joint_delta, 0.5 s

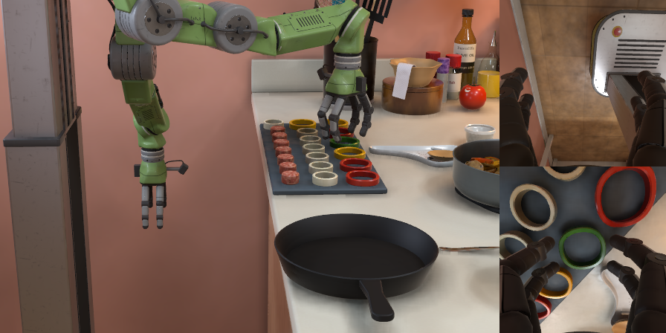R joints -29 18 48 28 39 -116 30, 545 60 959, 0 1 -100, 79 61 0, 64, tips 18 -41 147, 18 40 147, -18 40 147, -18 -40 147. L joints 87 -50 33 72 18 -65 21, 86 284 679, 0 0 -100, 0 -100 0, 126, tips 18 74 147, 18 -74 147, -18 -74 147, -18 74 147. Torso joints 828. Base. Camera 259 -1703 1455, 4 95 -31, 100 -4 0

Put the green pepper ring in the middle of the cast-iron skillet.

R500505478501486525486499t500502500i500499500m500499500r500501500 B500500500
